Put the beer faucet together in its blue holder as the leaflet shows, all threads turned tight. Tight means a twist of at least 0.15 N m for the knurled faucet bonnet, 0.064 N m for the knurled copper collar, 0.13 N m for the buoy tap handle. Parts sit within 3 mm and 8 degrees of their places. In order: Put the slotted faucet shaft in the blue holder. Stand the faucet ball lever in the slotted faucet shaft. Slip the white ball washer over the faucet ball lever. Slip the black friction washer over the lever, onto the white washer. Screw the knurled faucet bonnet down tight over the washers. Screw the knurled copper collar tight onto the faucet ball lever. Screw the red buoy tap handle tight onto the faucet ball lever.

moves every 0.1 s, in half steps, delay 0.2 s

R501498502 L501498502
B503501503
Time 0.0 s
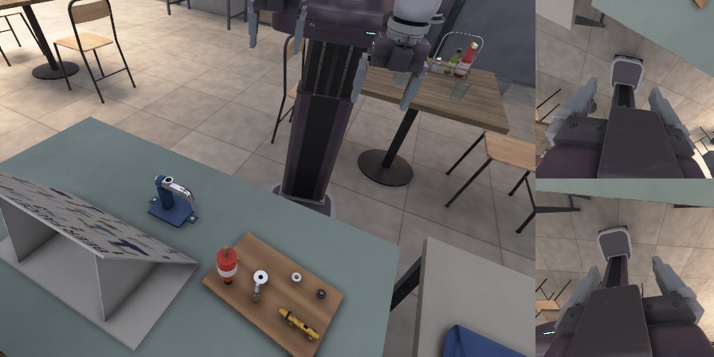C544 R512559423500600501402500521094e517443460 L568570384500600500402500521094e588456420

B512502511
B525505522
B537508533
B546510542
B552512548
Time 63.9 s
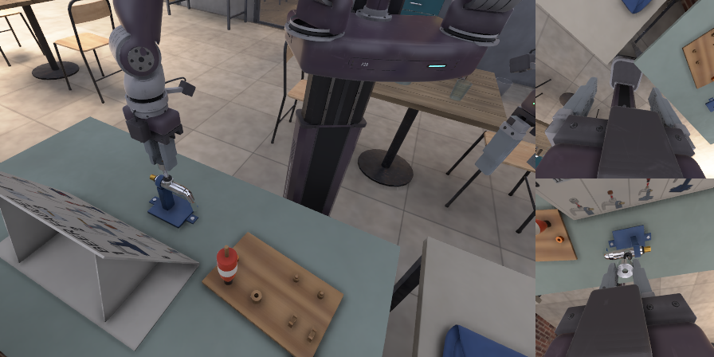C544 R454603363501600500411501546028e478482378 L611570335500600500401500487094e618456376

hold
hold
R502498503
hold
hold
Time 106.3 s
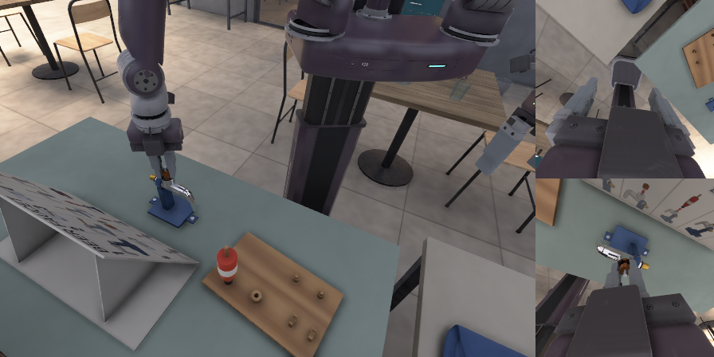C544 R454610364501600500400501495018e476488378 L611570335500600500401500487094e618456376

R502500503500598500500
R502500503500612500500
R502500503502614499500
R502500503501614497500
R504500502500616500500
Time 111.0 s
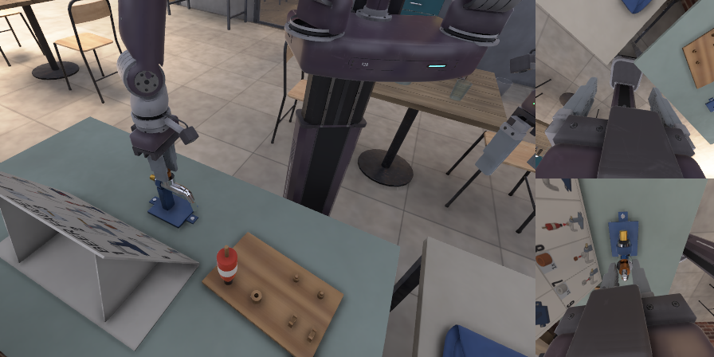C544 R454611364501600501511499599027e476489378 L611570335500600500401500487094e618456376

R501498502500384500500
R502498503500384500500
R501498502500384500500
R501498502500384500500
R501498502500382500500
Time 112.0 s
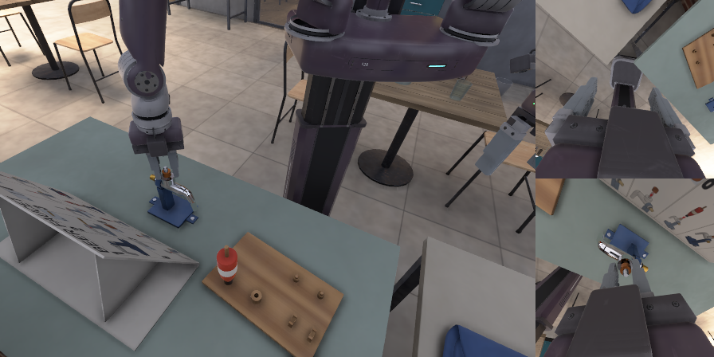C544 R455611364501600500411501455027e476489378 L611570335500600500401500487094e618456376

hold
R501498502500494500500
hold
hold
R502498503500500500473
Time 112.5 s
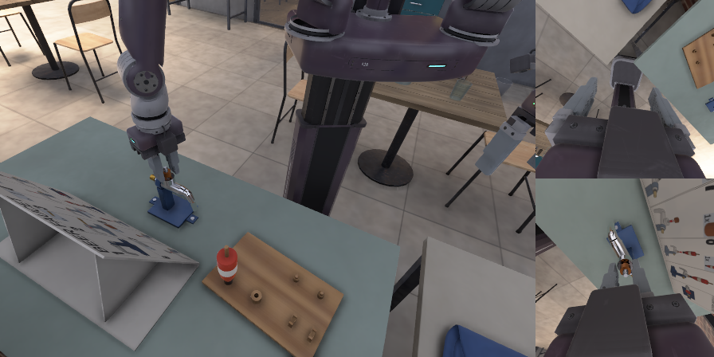C544 R454611364501600500432501427027e476489378 L611570335500600500401500487094e618456376

hold
hold
hold
R502498503501504502500
R502498503501540502500
R502498503500584500500
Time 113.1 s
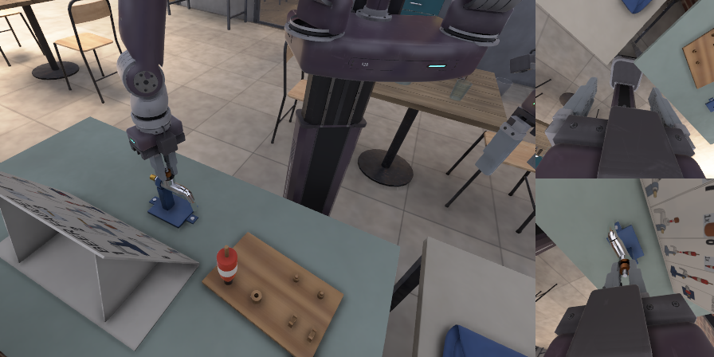C544 R454611364501600500431501427018e476489378 L611570335500600500401500487094e618456376

R502498503500608500500
R502498503500616500500
R501498502500616500500
R501498502500616500500
R502498503500616500500
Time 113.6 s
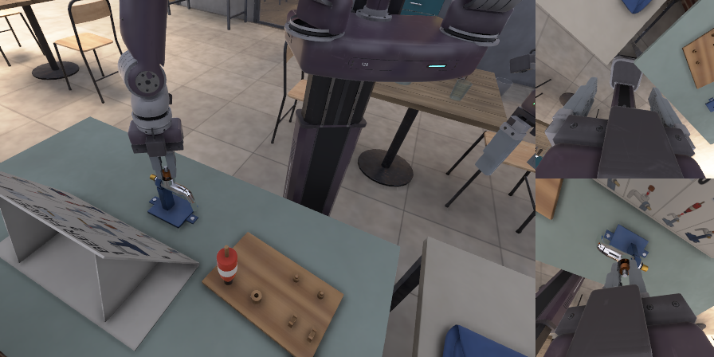C544 R454611364500600500400500502018e476489378 L611570335500600500401500487094e618456376

R502498503500616500500
R502498503499616498500
R502498503499616498500
R502498503500616500500
R502498503502616499500
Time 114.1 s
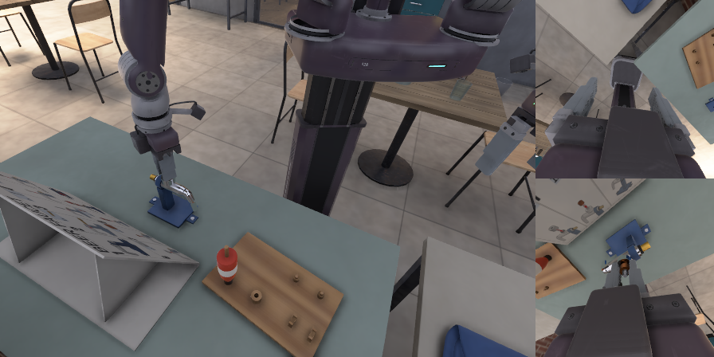C544 R454611364501600500453500588018e476489378 L611570335500600500401500487094e618456376

R502498503502616499500
R502498503500616500500
R502498503500618500500
R502498503500618500500
R502498503500616500500
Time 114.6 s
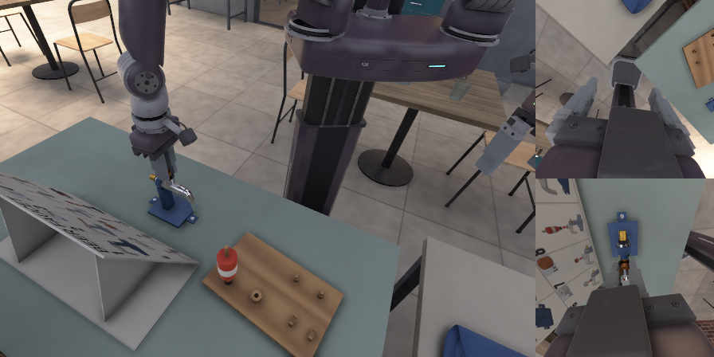C544 R454611364501600500556499583018e476489378 L611570335500600500401500487094e618456376

R502498503500616500500
R502498503500614500500
R502498503500616500500
R504498502500616500500
R502498503502614499500
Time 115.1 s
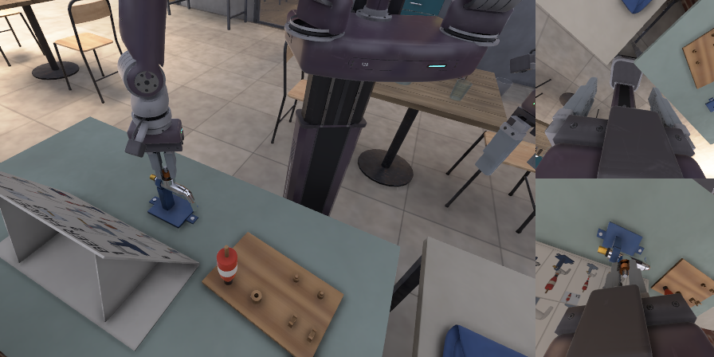C544 R454611364501600500600499492018e476489378 L611570335500600500401500487094e618456376

R502498503502578499500
R501498502500532500500
hold
R502498503500500500500
hold
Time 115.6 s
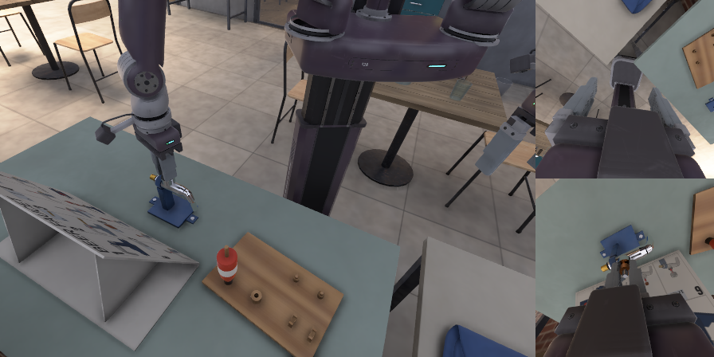C544 R454611364501600500573499431018e476489378 L611570335500600500401500487094e618456376

R502498503500500500510
R501498502500500500509
hold
hold
R502496503500496500500
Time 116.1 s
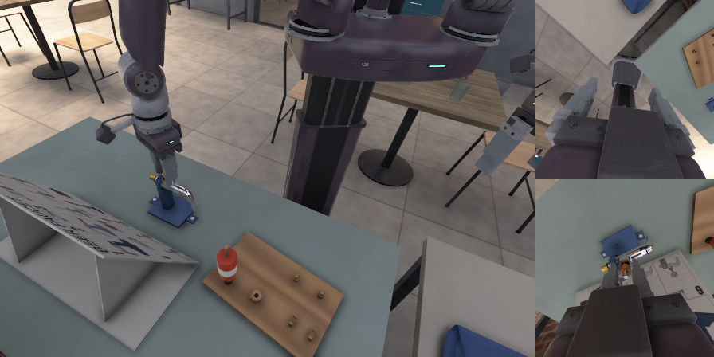C544 R454611364501600500572499431027e476489378 L611570335500600500401500487094e618456376

R502498503500462500500
R501498502500416500500
R501498502498390501500
R501498502498384501500
R502498503500384500500
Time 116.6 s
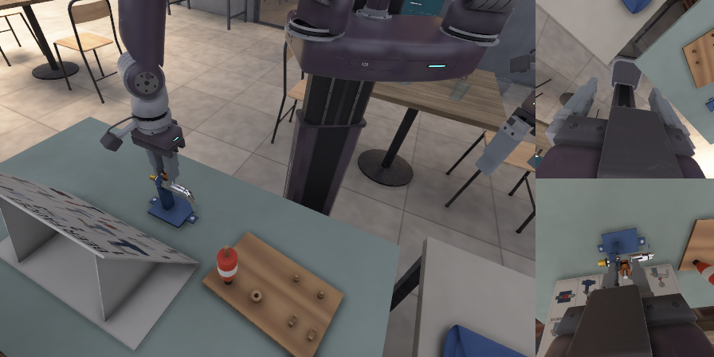C544 R454611364501600500597499475027e476489378 L611570335500600500401500487094e618456376

R504498502500384500500
R503498501500384500500
R501498502500384500500
R501498502500384500500
R502496503498384501500
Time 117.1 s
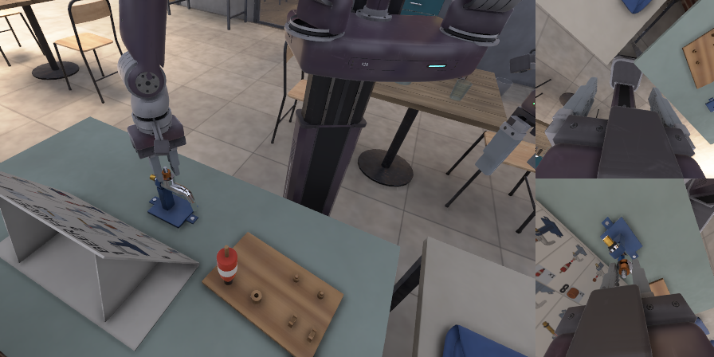C544 R454611364501600501568499573027e476489377 L611570335500600500401500487094e618456376

R502496503497384499500
R502498503500384500500
R501498502500384500500
R501498502500384500500
R501498502500384500500
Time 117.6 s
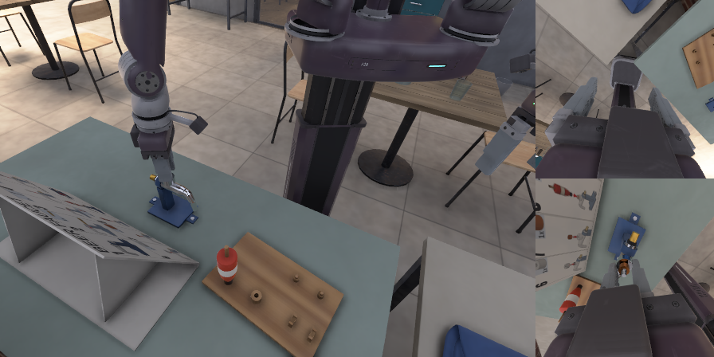C544 R455611364501600500469500595027e476489378 L611570335500600500401500487094e618456376

R502498503500384500500
R501498502500382500500
R501498502498384501500
R501498502498384501500
R502498503498384501500
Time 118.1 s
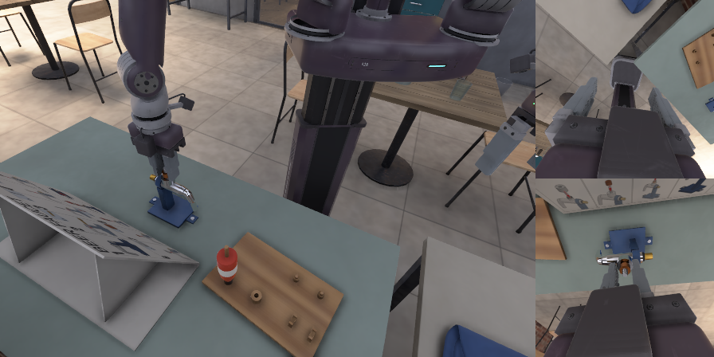C544 R454611364501600500402501518027e476489378 L611570335500600500401500487094e618456376

R501496502500384500500
R501496502501388502500
R501498502498424501500
R502498503500468500500
hold
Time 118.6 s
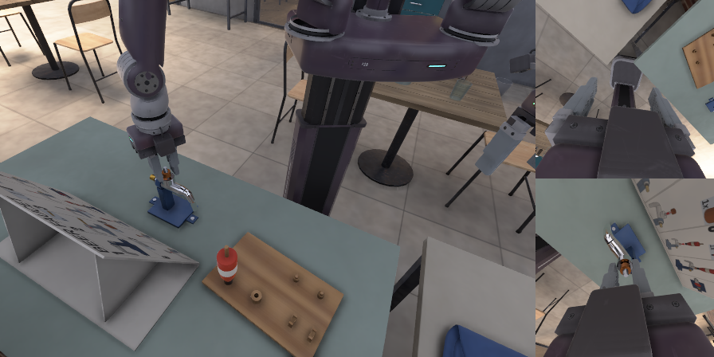C544 R454611364501600500429501429027e476489378 L611570335500600500401500487094e618456376

hold
R501498502498502501473
hold
R502498503500500500500
hold
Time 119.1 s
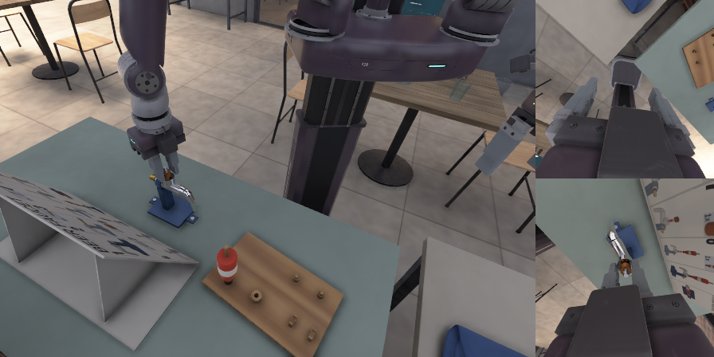C544 R454611364501600500431501428018e476489378 L611570335500600500401500487094e618456376

R501498502500504500500
R501498502500538500500
R502498503500584500500
R502498503500610500500
R501498502500614500500
